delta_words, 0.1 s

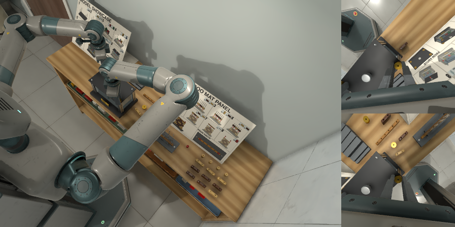R -182 992 560, 0 100 0, -3 0 -100, 25. L -275 993 763, 0 100 0, -22 0 97, 24. Base. Camera 1141, 8 89 44, 100 -9 0

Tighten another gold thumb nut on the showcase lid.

R away 2 cw 2 tipleft 1 close 7 L near 1 cw 2 close 6 B500500500
